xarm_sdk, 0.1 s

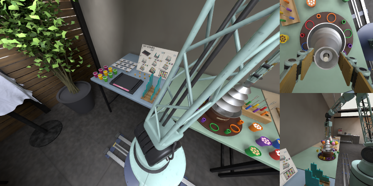R -296 -516 1145, 0 0 -100, 48 88 0, 65. Base. Camera 21 141 1443, 35 -59 -73, -86 -51 0
arm.set_servo_cartesian([-295.8, -515.8, 1145.3, 180.0, -0.2, 151.3])
arm.set_gripper_position(312)
base.move(0.0, 0.0, 0.0)

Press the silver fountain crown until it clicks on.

arm.set_servo_cartesian([-295.9, -515.8, 1146.3, 180.0, -0.1, 151.3])
